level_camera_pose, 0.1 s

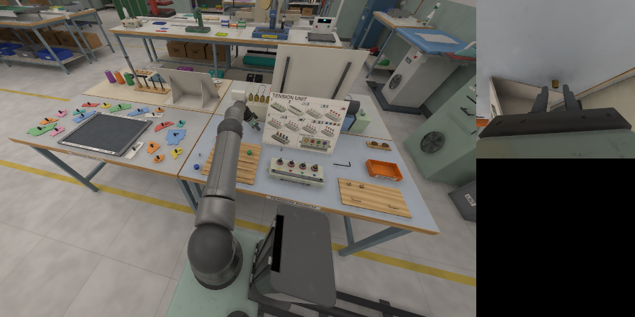R 129 704 864, 54 81 23, -40 0 92, 29. Base. Camera 736, 0 77 64, 100 0 0
R532676466554581523460500592029 B500500500

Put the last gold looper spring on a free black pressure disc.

R534679467554581524460500592029
